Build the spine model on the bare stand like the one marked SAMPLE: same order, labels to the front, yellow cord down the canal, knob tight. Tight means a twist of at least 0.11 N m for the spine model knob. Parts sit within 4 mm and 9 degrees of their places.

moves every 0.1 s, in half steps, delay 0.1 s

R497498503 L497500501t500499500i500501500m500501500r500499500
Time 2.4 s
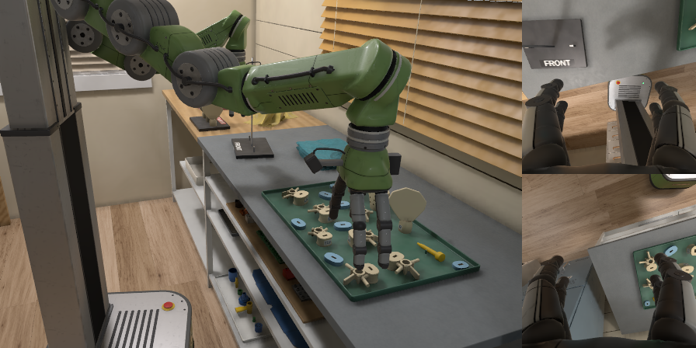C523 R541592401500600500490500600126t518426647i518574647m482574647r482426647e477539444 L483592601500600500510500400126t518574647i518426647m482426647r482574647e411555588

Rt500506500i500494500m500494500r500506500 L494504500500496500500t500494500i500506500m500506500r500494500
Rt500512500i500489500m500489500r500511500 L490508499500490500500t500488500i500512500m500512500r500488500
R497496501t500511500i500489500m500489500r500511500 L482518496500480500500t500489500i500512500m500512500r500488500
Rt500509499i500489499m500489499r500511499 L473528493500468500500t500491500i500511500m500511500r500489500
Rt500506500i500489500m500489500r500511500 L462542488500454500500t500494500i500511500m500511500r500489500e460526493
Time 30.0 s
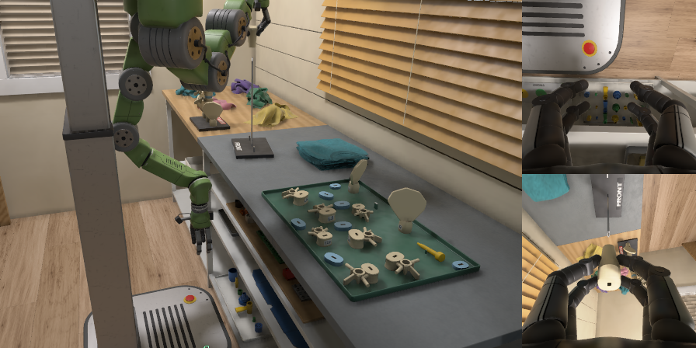C523 R495535647493591541401500485018t519483645i518518645m482521646r482479646e478528566 L449724601500600500465500594059t518538646i518462647m482462646r482538647e393611584

R498496496
hold
R497502493502500501500
R499512487504500500500
R502522482504498500500e500530481
R501530479504498500500e498534477 Le500500500
R501530484504498500500
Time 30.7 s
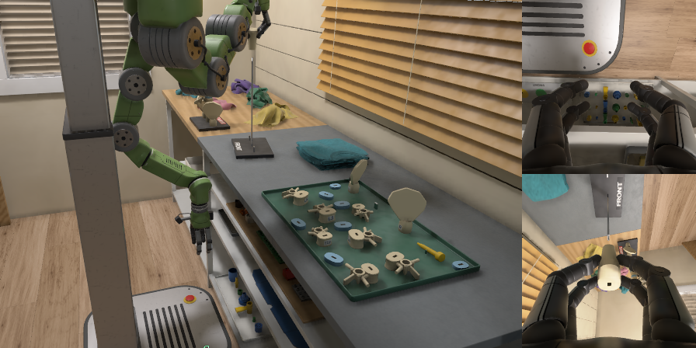C523 R495540645493589544401500484018t519483645i518518645m482521646r482479646e478533562 L449724601500600500465500594059t518538646i518462647m482462646r482538647e393611584

R499526490
R498520496
R498512499t500529485i500459474m500457476
R499504497
hold
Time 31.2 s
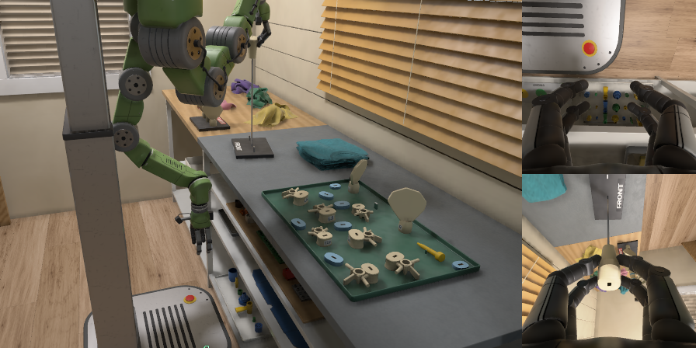C523 R495544644492589545401500483018t519483645i518518645m482521646r482479646e478539561 L449724601500600500465500594059t518538646i518462647m482462647r482538647e393611584

hold
hold
hold
R498504499
R498512496
R498532496
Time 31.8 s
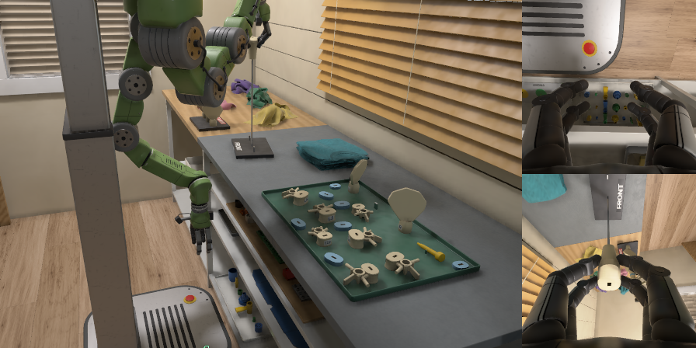C523 R495545644492589545401500483018t519483645i518518645m482521646r482479646e478540561 L449724601500600500465500594059t518538646i518462647m482462646r482538647e393611584

R498550496
R499570497
R500580496
R499586494
R499588494
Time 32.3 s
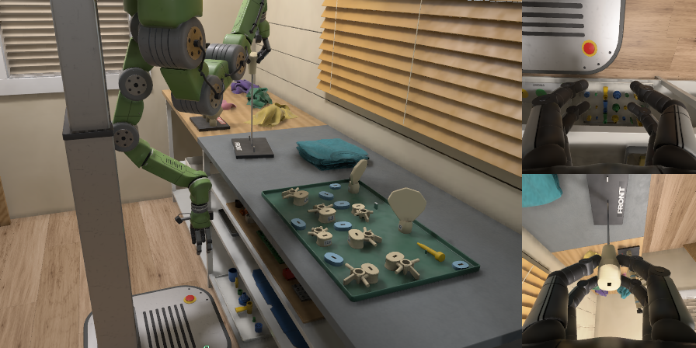C523 R495562644492589545401500483018t519483645i518518645m482521646r482479646e477555559 L449724601500600500465500594059t518538646i518462647m482462646r482538647e393611584

R499588494
R499588494
R499588494
R499588494
R499586494
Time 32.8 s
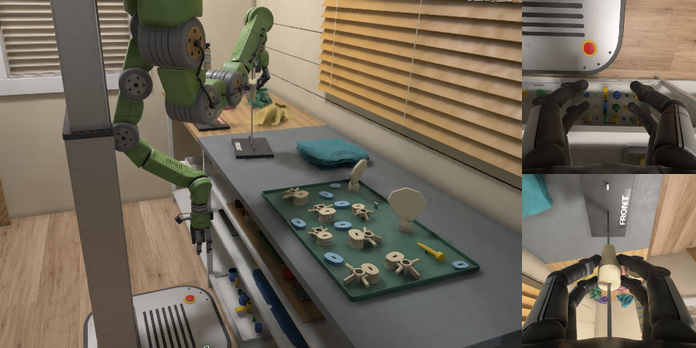C523 R495586644492589545401500483018t519483645i518517645m482521646r482479646e475571554 L449724601500600500465500594059t518538646i518462647m482462646r482538647e393611584

R499588494
R499588494
R499588494
R499588494
R499586494
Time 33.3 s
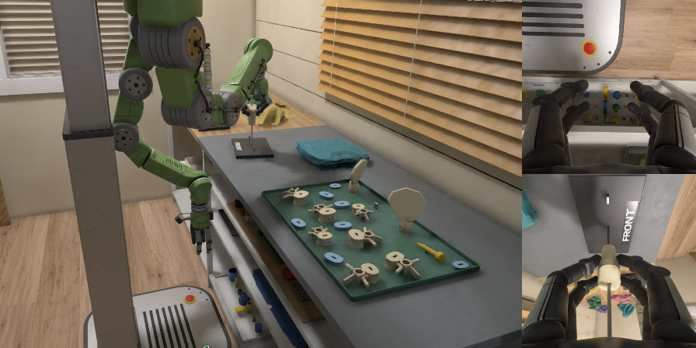C523 R495610644492589545401500483018t519483645i518517645m482521646r482479646e473583549 L449724601500600500465500594059t518538646i518462647m482462647r482538647e393611584

R499576494
R499564494
R499542494
R499522494t500522490i501468483m501466484r501534483
R499508494t500508497i500488496m500487496r500513496
